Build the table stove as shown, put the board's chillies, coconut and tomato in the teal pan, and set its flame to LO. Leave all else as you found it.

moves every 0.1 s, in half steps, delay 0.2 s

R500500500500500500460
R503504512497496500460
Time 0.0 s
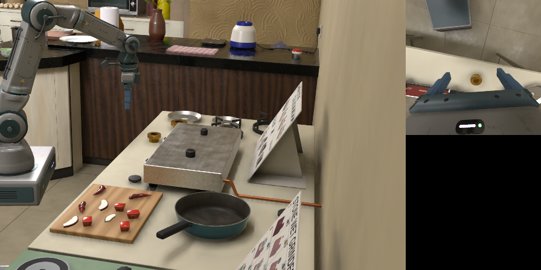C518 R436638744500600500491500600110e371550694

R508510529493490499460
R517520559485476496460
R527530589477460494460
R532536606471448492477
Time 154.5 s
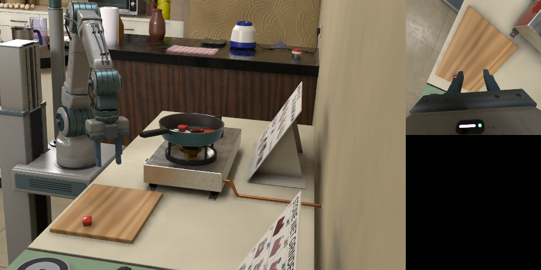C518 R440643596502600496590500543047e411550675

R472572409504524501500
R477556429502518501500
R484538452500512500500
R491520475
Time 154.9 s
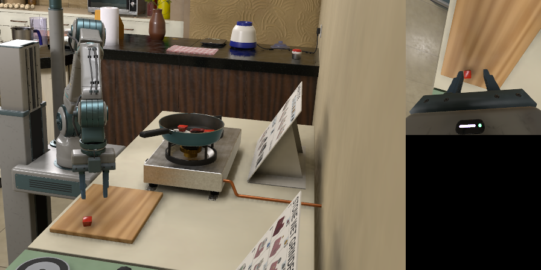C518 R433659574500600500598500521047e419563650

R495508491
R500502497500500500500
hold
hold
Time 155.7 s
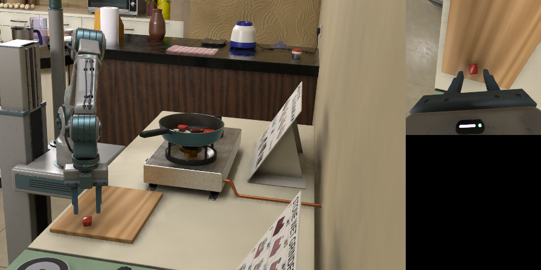C518 R431664569500600500598500517040e419566647

R499522502
hold
hold
R500500500500500500491
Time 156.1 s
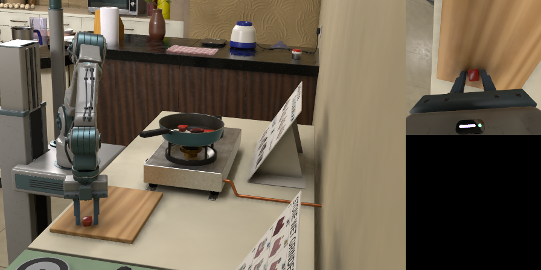C518 R431672569500600500599500516036e420568644

hold
R500500500500500500491
hold
hold
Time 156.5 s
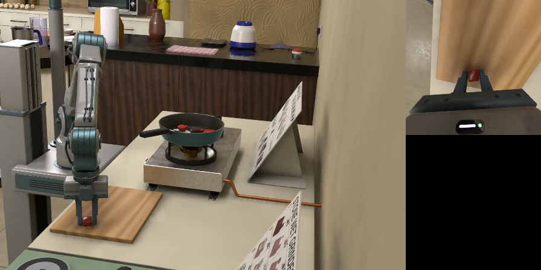C518 R431672569500600500599500516024e421568644

hold
R500480500500500500491
R501460506
R502436530
R506426558
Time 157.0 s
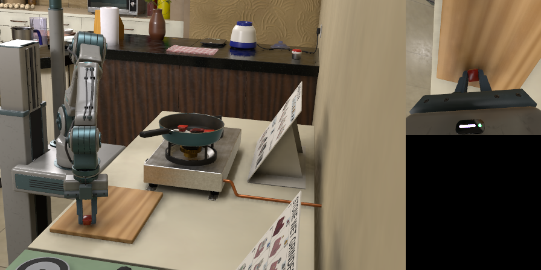C518 R431668569500600500599500516023e420567645

R514416587
R522416606
R529420616
R534422618
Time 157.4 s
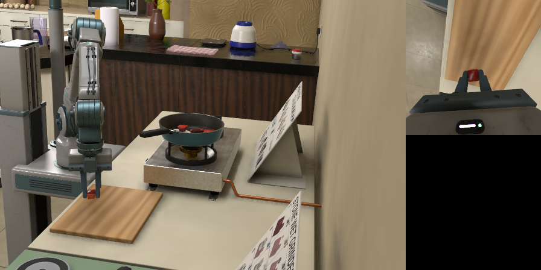C518 R433654581500600499599500516023e417559657

R541426616
R548428614
R555430614
R562432612
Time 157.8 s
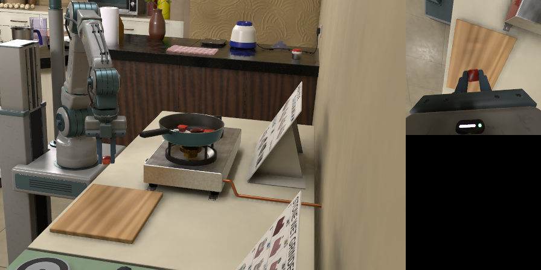C518 R441637608500600499599500516023e407548683

R568436611
R576440610
R584446606
R591454604
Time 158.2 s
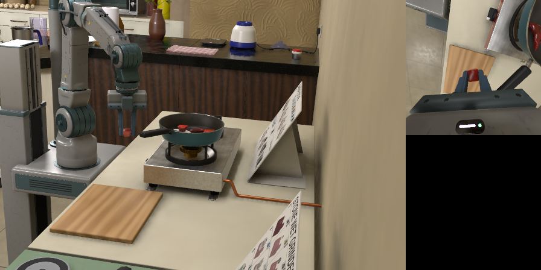C518 R452626627500600500599500516023e401546694

R599468600
R603484596
R595516579
R580546560
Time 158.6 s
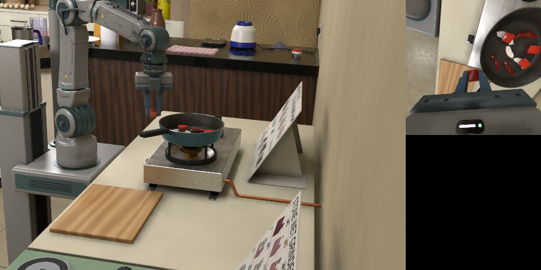C518 R470617648500600500599501516023e399546698

R551568535
R526574515
R508564503
R502546501
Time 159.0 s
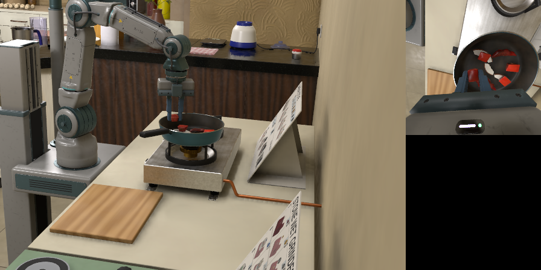C518 R484627659499600500599501516023e407546695

R500524500
hold
hold
hold
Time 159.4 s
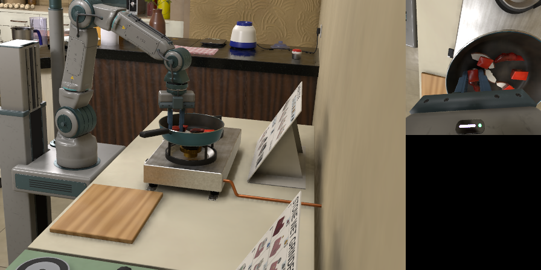C518 R485635659500600500599500516023e410547694

R500500500500500500510
R500500500500500500509
hold
hold
R500492500
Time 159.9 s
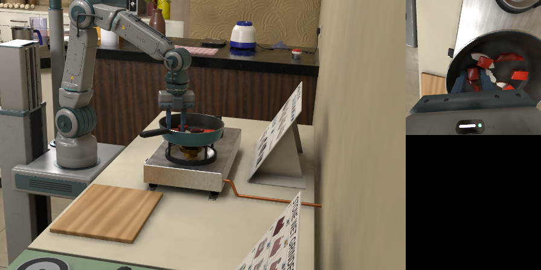C518 R485635659500600500599500516032e410547694

R500476500
R500452500
R500430500
R500430500
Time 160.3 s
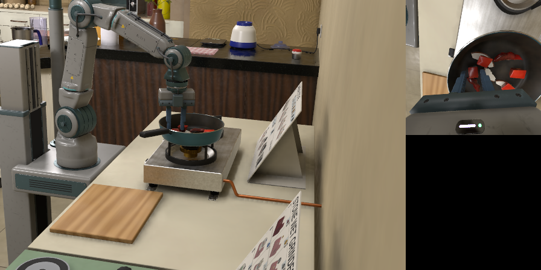C518 R485630659500600500599500516032e408547694

R500448500
R500472500
hold
R500498500
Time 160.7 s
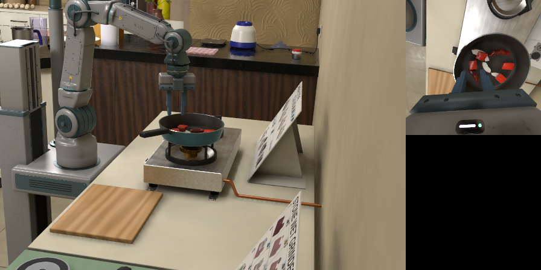C518 R485620659500600500599500516032e406546696

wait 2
B497500500
B490500500
B478500500
B466500502
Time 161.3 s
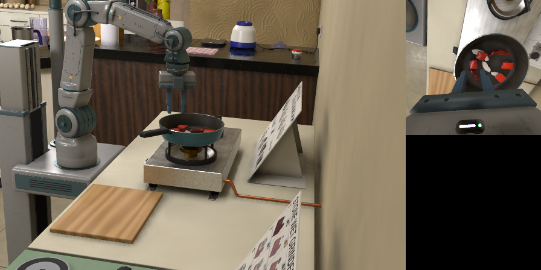C518 R484619659500600500599500516032e405546696

B454500503
B445500504
B438499503
B433499503
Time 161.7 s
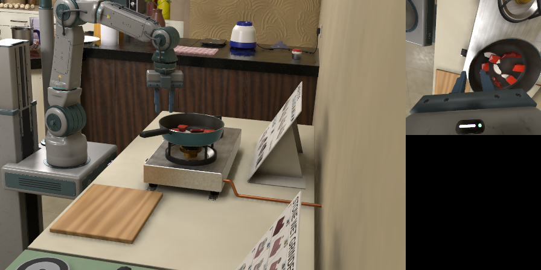C518 R470619662500600500599500515032e388546700

B430499502
B429500500
B431500500
B434500500
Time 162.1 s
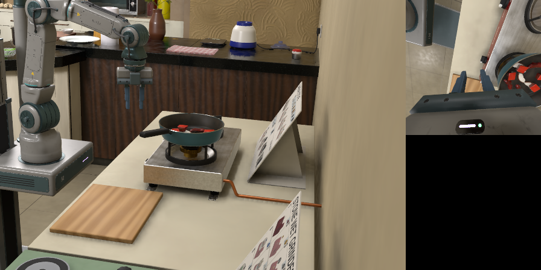C518 R444619669500600500599500516032e361546706

B440500500
B448500500
R501500498 B457500500
B468500500
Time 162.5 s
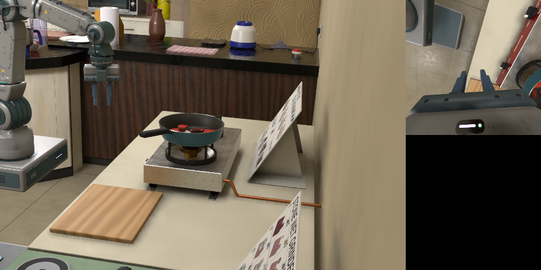C518 R418619674500600500599500516032e337546711

B480500500
hold
hold
hold
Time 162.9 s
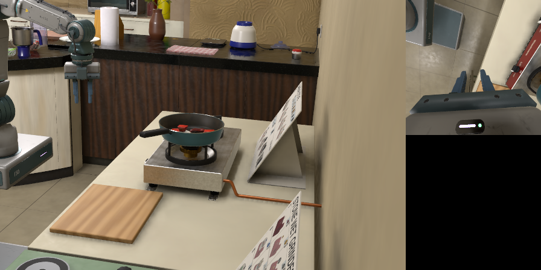C518 R406619677500600500599500516032e328546713

hold
hold
hold
R513508487495504496497 B500500500
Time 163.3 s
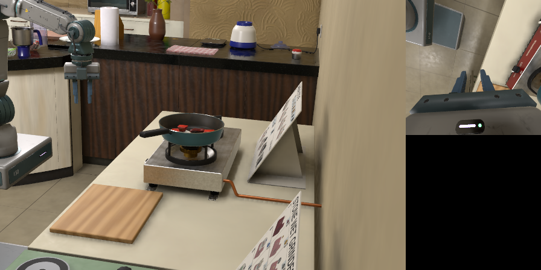C518 R407619677500600500599500516032e328546713

R528520471490508490500
R553538448482512481500
R571552431475516473500
R586562422473518466500
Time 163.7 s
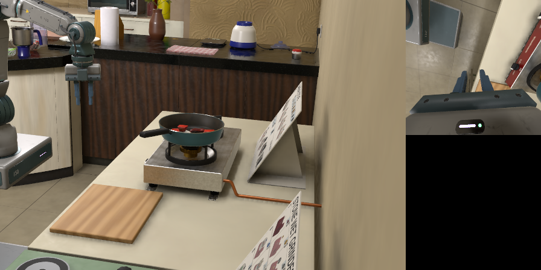C518 R410621674503600497599498514029e329547712

R593568423472518458500
R597572434474516449500
R597574447477512444500
R591572467484508439500
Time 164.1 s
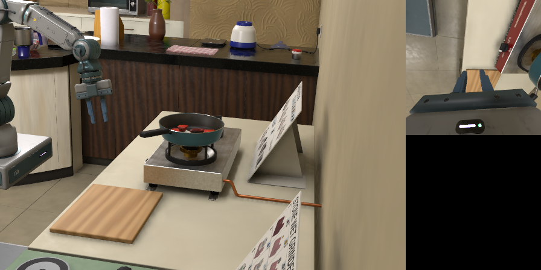C518 R426632660523595478597478504029e337548708

R584570487491504437500
R570564511498498435500
R557558527505494435500
R537552537509492436500
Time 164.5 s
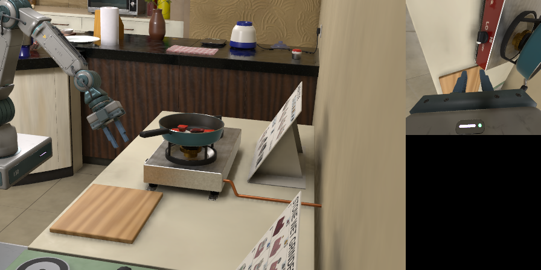C518 R446649652559573466578438502029e352553706

R522546543514492440500
R509536547515490445500
R500526543516490454500e559542470
R494518531511492466500e546534477
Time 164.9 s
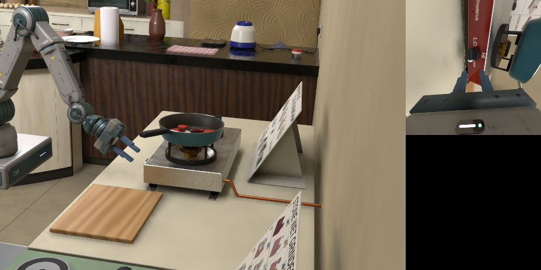C518 R454659660586544473546411500029e365560700

R496510522509494479500
R497504510
R498500503501500496500
hold
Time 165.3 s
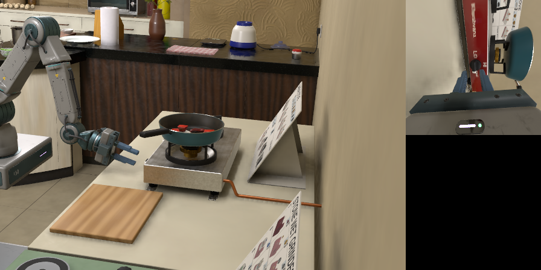C518 R453662665594527480527404495029e371565697

R500502500500500500500
hold
R500500500
hold
hold
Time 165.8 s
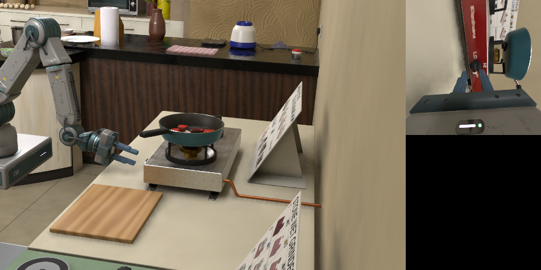C518 R453662666595526480525403495029e372565697

hold
R511502496500500500493
R523504493
R537508491
R542508492
R536508493
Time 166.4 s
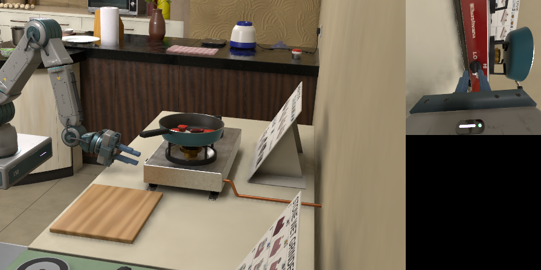C518 R457663665595526480525403495022e373567696

R525506494
R512502497
hold
R500500500
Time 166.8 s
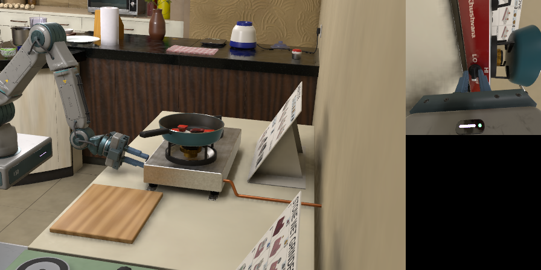C518 R462665663595526480525403495022e376569695

R500500500500500500478
hold
hold
hold
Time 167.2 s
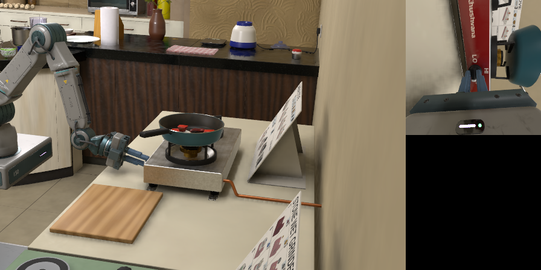C518 R462665663595526480525403495013e376569695

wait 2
R500500500484494505500
R500500500464490510500
R500500500452486516500
R500502500448484521500
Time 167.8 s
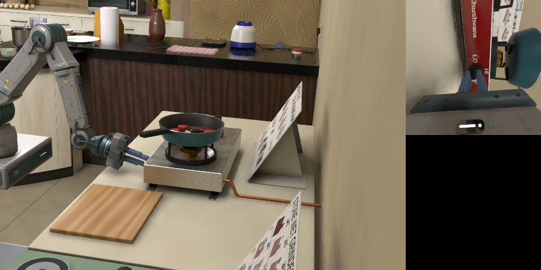C518 R462665663595526480528404507013e377569697

R501502498446482524500
R501502498445480528500e496488535
R503502500443476531500
R503504500441474533500
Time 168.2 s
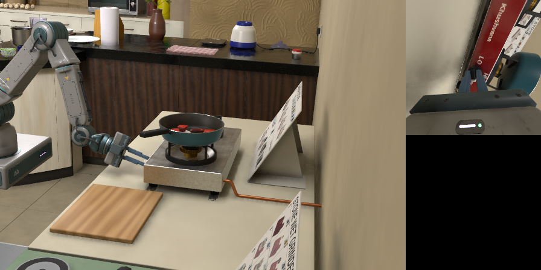C518 R462665663593531481537416540013e377568700

R504504498439470533500
R506504499436468534500
R506504499431462533500
R507504498427458529500e509504537
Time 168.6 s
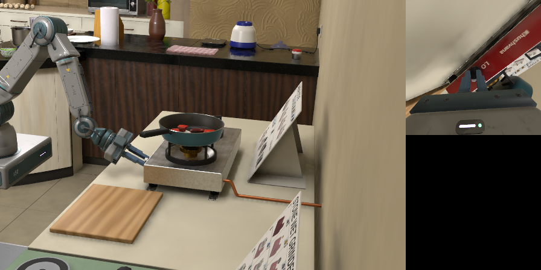C518 R461664664588544483540450576013e375566707

R507504498422454522500
R507504498418454517500
R507504498420456511500
R506504499421456507500
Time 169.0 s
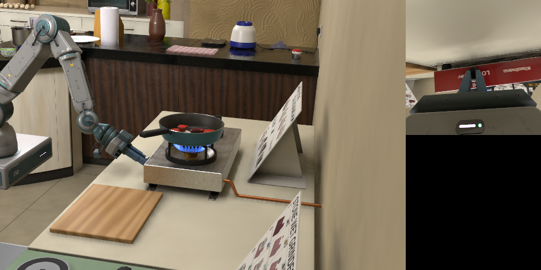C518 R461664663584551482515510598011e376566716

R506504499423458501500
R507504501426462498500e549546548
R506504499430468496500
R504504501431472494500
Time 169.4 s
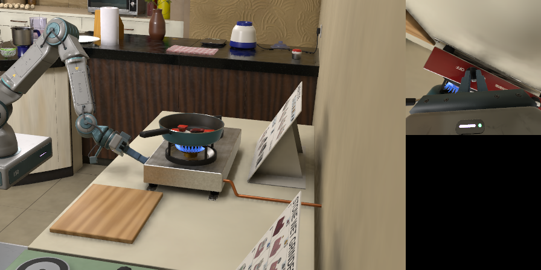C518 R462664663588543481491554584013e381570722

R504504501434476497500
R503504500436478501500
R502504501439480503500e532552540
R502504501444482504500
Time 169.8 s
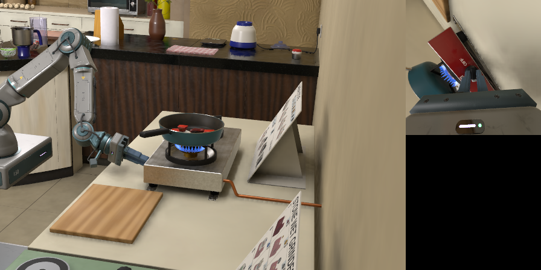C518 R462664663593531480482586547013e390580731

R500504500447484507500
R500504500454486510500
R499504502471490508500
hold
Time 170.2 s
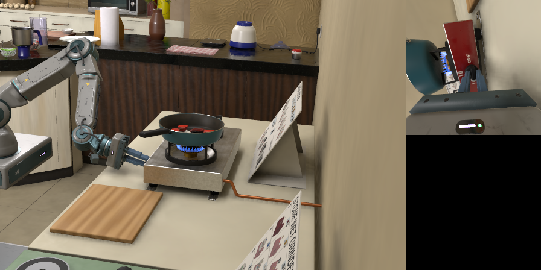C518 R462664663595526480475597504013e396591740

hold
R500502500499500502510
R497500500500500500500
R486494502
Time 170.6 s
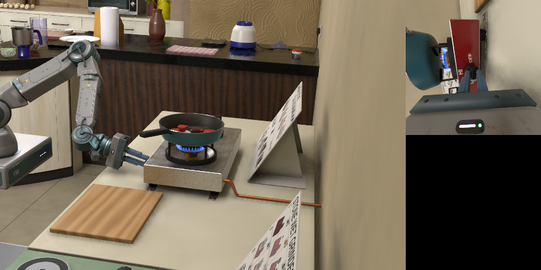C518 R462664663595526480474597500024e396592741

R468486505500500500526
R445466513e472464513
R428448515e455444516
R435432512e442432513
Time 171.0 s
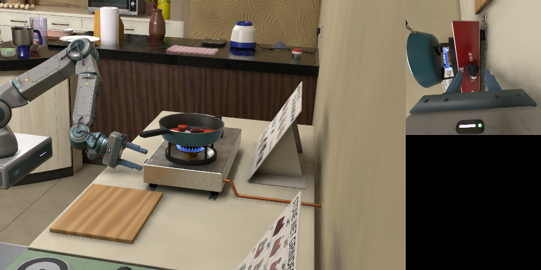C518 R456661664595525480474597500050e393588742

R455430508e437432509
R476444504
R489462501
R497482500
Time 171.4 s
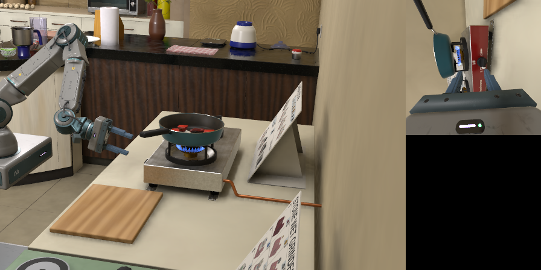C518 R447649666595525480474597500050e384578744

hold
R500498500
hold
hold
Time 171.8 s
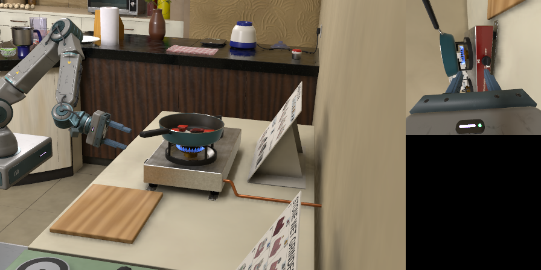C518 R446646667595525480474597500050e380574744

hold
hold
hold
hold
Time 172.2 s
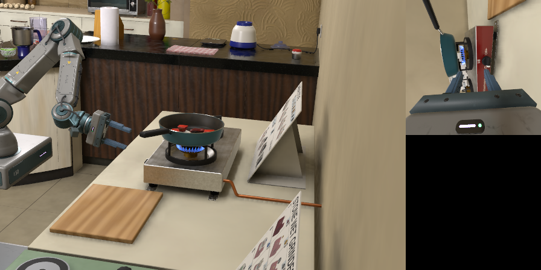C518 R446646667595525480474597500050e379573744

hold
hold
hold
hold
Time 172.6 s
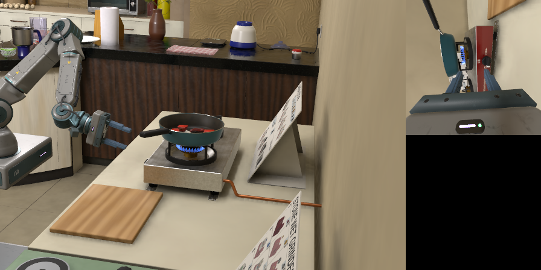C518 R446646667595525480474597500050e379573744

done
